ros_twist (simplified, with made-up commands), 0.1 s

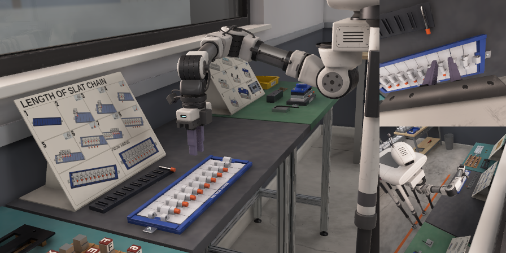R 535 368 79, -1 0 -100, -4 -100 0, 24. Base. Camera -32 1382 477, 48 -83 -28, -87 -49 -5

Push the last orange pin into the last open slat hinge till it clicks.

twist: {linear: {x: 0.151, y: 0.044, z: -0.030}, angular: {x: 0.01, y: -0.04, z: -0.10}}
gripper: {position: 0.024}
cmd_vel: {linear: {x: 0.000, y: 0.000}, angular: {z: 0.00}}
